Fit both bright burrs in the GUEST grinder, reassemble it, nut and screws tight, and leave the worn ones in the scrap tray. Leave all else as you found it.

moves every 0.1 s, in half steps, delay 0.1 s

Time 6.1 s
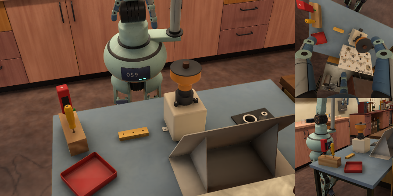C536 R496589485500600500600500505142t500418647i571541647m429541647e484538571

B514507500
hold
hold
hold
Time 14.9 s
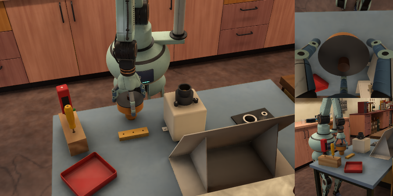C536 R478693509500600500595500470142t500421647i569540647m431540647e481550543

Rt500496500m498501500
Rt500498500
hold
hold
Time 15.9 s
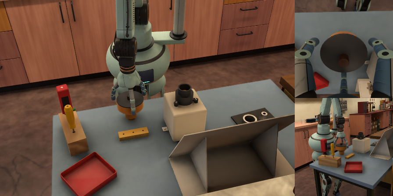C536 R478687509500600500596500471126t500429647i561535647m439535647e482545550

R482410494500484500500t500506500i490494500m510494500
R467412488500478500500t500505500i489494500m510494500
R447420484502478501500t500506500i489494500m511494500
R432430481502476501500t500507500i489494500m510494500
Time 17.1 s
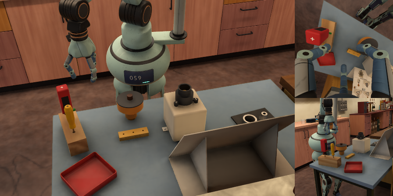C536 R435646495501600500598499520072t500453647i537521646m462522647e473541561

R419490476500478503500t500503500i503502500m498501500
R432510478500482500500
R458524487500488500500i505503501m495503501
R484532496499492502500
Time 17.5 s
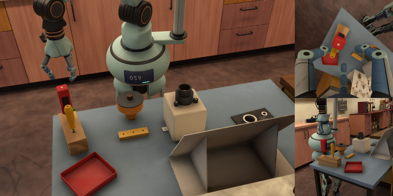C536 R419645490501600500594499535069t500456647i537521646m464521646e465546554

R496522499
hold
R500500500
hold
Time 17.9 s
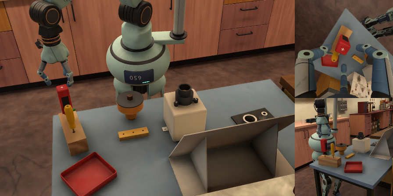C536 R418649490500600500593500537071t500456647i538522646m462522647e464546553

hold
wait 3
R498518499500496500500
R496540499500494500500
R496560499
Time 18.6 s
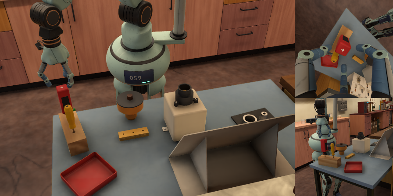C536 R418653490500600500592500539071t500456647i538522646m462522647e463547551

R498572499500498500500
R500580500
R500578500
R500564500
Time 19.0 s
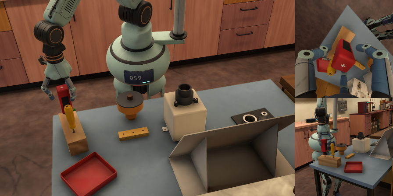C536 R417670489500600500592500540071t500456647i538522646m462522647e458553544

R500546500
R502524501
R502508501
hold
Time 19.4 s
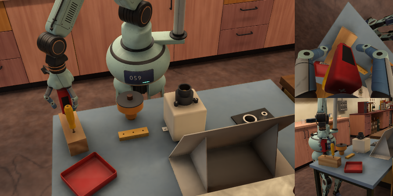C536 R417676490500600500592500540071t500456647i538522646m462522647e457555542

hold
Rt500505500i496497500m505498500
hold
Rt500505500m504497500
Rt500505500i496498500m504497500
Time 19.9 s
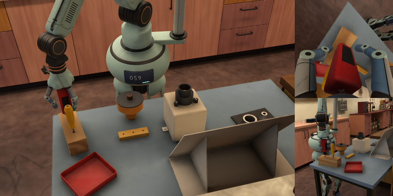C536 R417676490500600500592500540063t500461647i534519647m466520647e457555542

Rt500505500i496498500m504497500
Rt500505500i496498500m505497500
Rt500505500i496498500m505497500
Rt500505500i496498500m505497500
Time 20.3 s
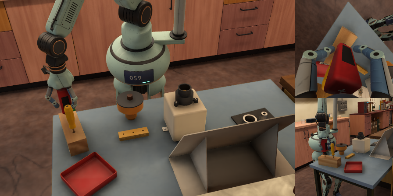C536 R417676490500600500592500540052t500467647i530517647m471517647e457555542

Rt500505500i496498500m505497500
Rt500505500i496498500m501500500
Rt500501500i496498500
Rt500506498i493496498m509495497
Rt500517493i479488490m524486489
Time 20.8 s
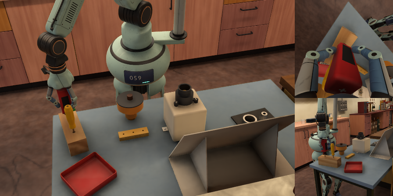C536 R417676490500600500592500540045t500471647i527515647m472516647e457555542

Rt500528486i468481480m536479478
Rt500530485i465480478m538479476
Ri465481478m536479476
R500498500t500528486i465482478m536479477
Rt500527486
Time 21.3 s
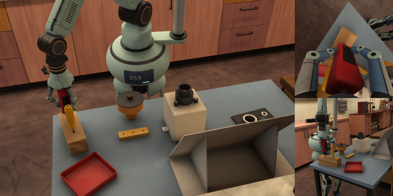C536 R417676490500600500592500540041t500473646i526514646m474515646e457555542

hold
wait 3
R500496500
hold
hold
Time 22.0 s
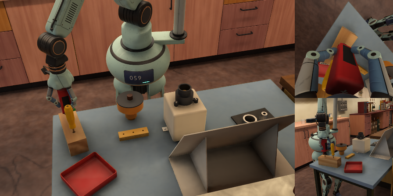C536 R417676489500600500592500540041t500473645i526514646m474515646e457555542

hold
R499480502
R499456502
R500428500
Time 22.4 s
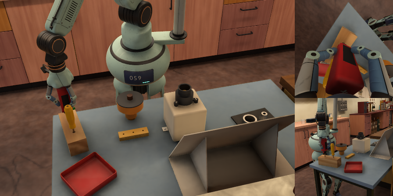C536 R417672490500600500592500540041t500473645i526514646m474515646e458553544

R504408501i464483478
R518408503
R534424505
R564444507
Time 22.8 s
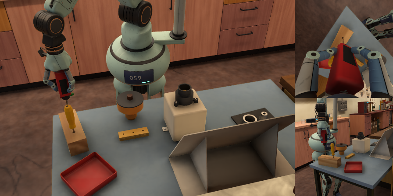C536 R421653490500600499592500540041t500474645i525515646m474515646e465546552

R589460510
R601470514
R604474513501500498500
R604476513
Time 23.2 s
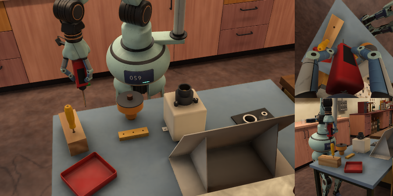C536 R442646493500600500592501540041t500474645i525515646m474515646e475540562

R602478512
R603478510
R602478512t500526487m537480476
R602478512
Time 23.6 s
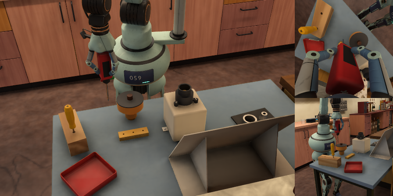C536 R464641496499600500592501540041t500474645i525515646m474515646e482537571

R603476510
R602476512502500497500
R602478512
R603478510
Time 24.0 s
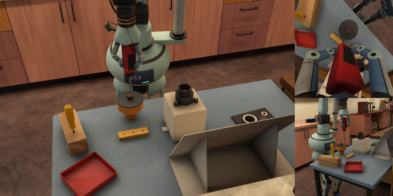C536 R487636499500600501592500540041t500474645i525515646m474515646e484536577

R603476510
R603476510
R603478510
R605480509
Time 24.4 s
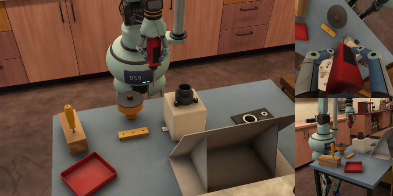C536 R510632502500600501592500540041t500474645i525515646m474515646e485535579

R603484510
R590502508
R571520507
R540528502
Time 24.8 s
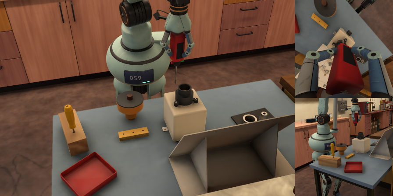C536 R529632505500600501592500540041t500474645i525515646m474515646e488536574

R513526499
R500516500
R500504500
Ri464483477m538481476
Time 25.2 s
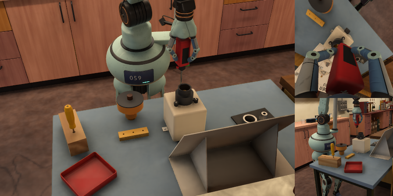C536 R531636505501600501592499540041t500474645i525515646m474515646e489537572

hold
hold
hold
R500500500
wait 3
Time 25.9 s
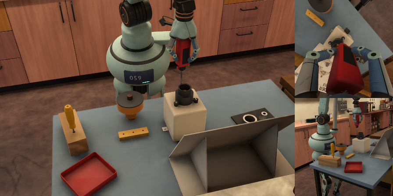C536 R531636505501600501592499540041t500474645i525515646m474515646e489537572

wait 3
R498502499
R498510499
R500518500
R500520500
R500516500
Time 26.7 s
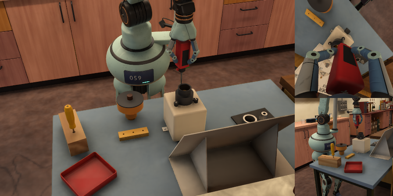C536 R531639505501600501592499540041t500474645i525515645m474515646e490537571

Rt500525489
Rt500526487i468479480m537480477
hold
R499516502
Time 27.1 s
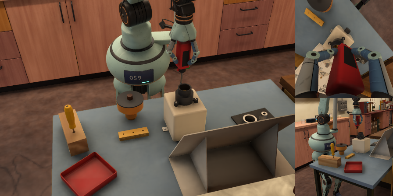C536 R531639505501600501592499540041t500475645i523516645m472514646e490537571

hold
hold
hold
R500514500
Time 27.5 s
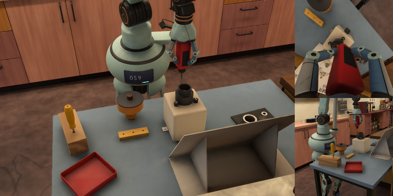C536 R531639505501600500592499540041t500475645i524516645m473514646e490537571

R500512500
R500510500
hold
R500510500
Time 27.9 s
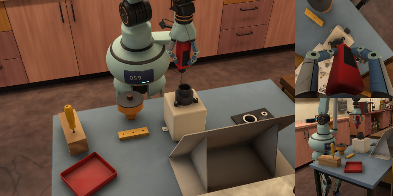C536 R531639505501600501592499540041t500475645i524516645m473514646e490537571

hold
R498508499
hold
hold
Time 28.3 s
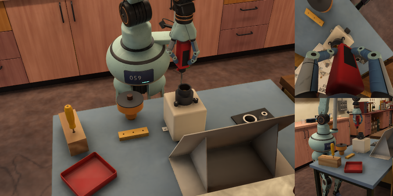C536 R531638505501600501592499540041t500475645i524516645m473514646e489537571

R499510502
hold
hold
hold
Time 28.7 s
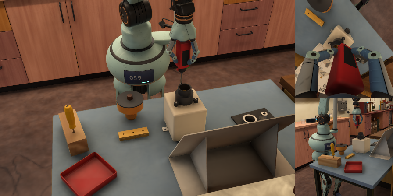C536 R531638505501600501592499540041t500475645i524516645m473514646e489537571

hold
hold
R500512500
hold
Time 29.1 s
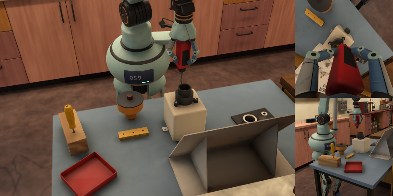C536 R531638505501600501592499540041t500475645i524516645m473514646e489537572

R500510500
hold
R500510500
R499508502
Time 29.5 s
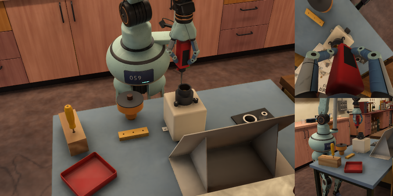C536 R531638505501600501592499540041t500475645i524516645m473514646e489537571

hold
hold
R500510500
hold
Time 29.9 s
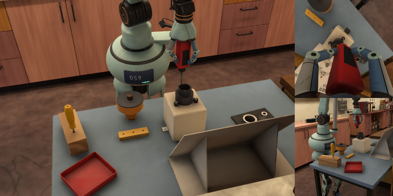C536 R531638505501600501592499540041t500475645i524516645m473514646e489537572

hold
hold
hold
hold
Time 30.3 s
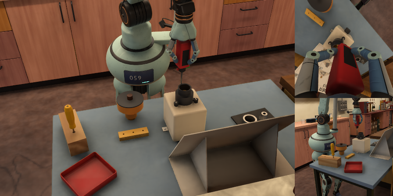C536 R531638505501600501592499540041t500475645i524516645m473514646e489537571

hold
hold
R500508500
hold
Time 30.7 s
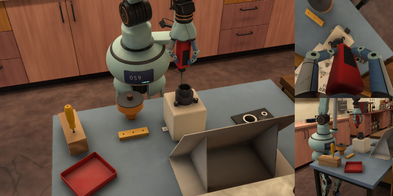C536 R531638505501600501592499540041t500475645i524516645m473514646e489537571

hold
hold
hold
hold
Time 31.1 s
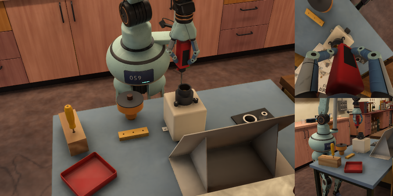C536 R531638505501600501592499540041t500475645i524516645m473514646e489537571

R499492502
R503476502
R523474502
R543482502
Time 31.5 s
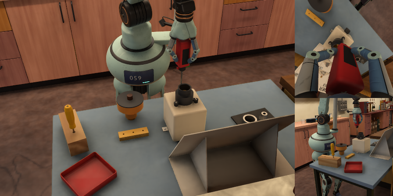C536 R532635505501600501592499540041t500474645i524515645m473514646e489537572

R556492484
R557496462
R541500443500500497500
R518502437
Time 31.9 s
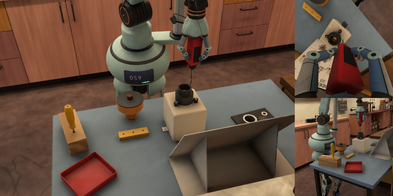C536 R543634500500600501592499540041t500474645i524515645m473514646e496540564

R502510450i466481479m536479477
R498516469
R498510486
hold
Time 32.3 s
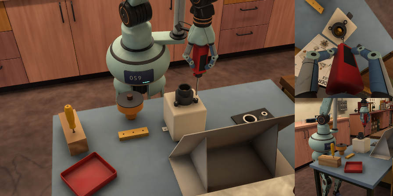C536 R544636490501600501592498540041t500474645i524516645m473514646e498543558

hold
R499498502
hold
hold
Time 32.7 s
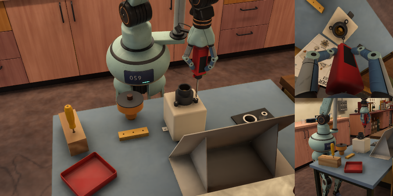C536 R544636490502600501592498540041t500474645i524516645m473514646e498543558

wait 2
R500502500
R502510501
R502518501
R500520500
R500516500
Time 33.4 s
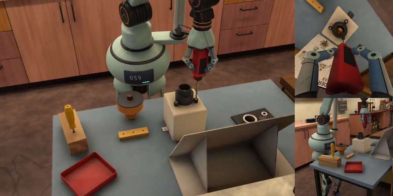C536 R544639490502600501592498540041t500474645i524516645m473514646e499543558

R500518500
R500516500
Ri469479480m538481477
hold
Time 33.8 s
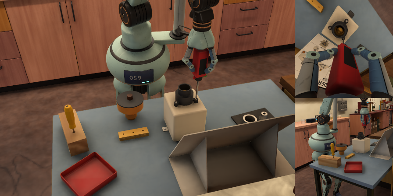C536 R544639490502600500592498540041t500475645i523516645m472514646e499543558

hold
hold
hold
hold
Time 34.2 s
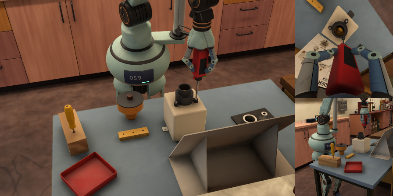C536 R544639490502600500592498540041t500475645i524516645m473514646e499543558

R500514500
R500512500
R500512500
R500510500
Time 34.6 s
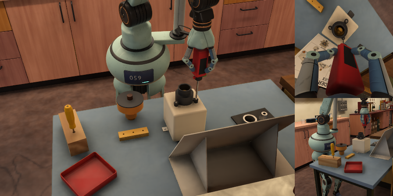C536 R544638490502600500592498540041t500475645i524516645m473514646e499543558

hold
hold
hold
R499510502
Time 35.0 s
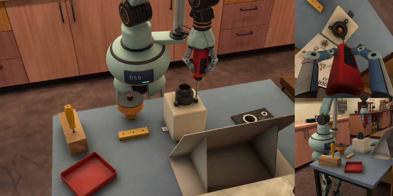C536 R544638490502600500592498540041t500475645i524516645m473514646e499543558

hold
hold
hold
hold
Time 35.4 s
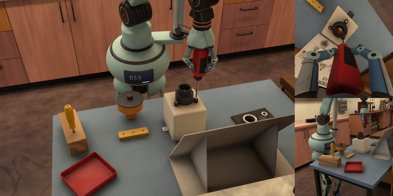C536 R544638491502600500592498540041t500475645i524516645m473514646e499543558

hold
hold
hold
R500512500
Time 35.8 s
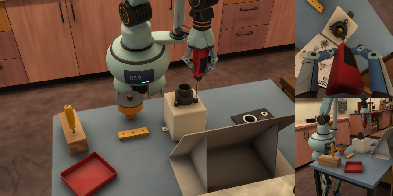C536 R544638491502600500592498540041t500475645i524516645m473514646e499543558

hold
R500510500
hold
hold
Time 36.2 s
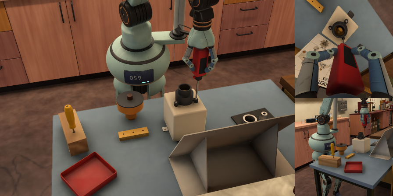C536 R544638491502600500592498540041t500475645i524516645m473514646e499543558

hold
hold
hold
hold
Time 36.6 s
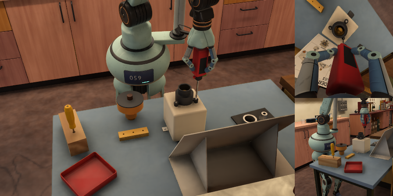C536 R544638491502600500592498540041t500475645i524516645m473514646e499543558

hold
hold
hold
hold
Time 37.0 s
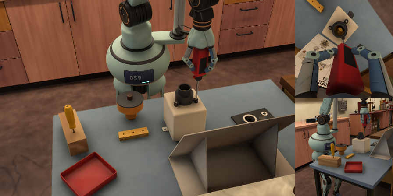C536 R544638491502600500592498540041t500475645i524516645m473514646e499543558

hold
hold
hold
hold
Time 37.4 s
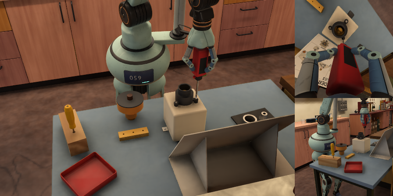C536 R544638491502600500592498540041t500475645i524516645m473514646e499543558

R498492499
R498476496
R491472479
R478480462
